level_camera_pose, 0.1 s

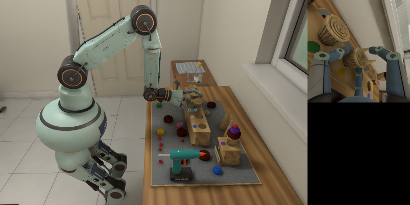R 211 601 894, 96 27 0, 14 -48 -86, 59, tips 0 -37 146, 32 18 146, -32 19 147. Base. Camera 1487, -2 56 83, 100 3 0
R553650473596527500514452414059t500500500i500500500m500500500 B500500500

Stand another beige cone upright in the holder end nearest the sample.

R552650473596527500514452414058
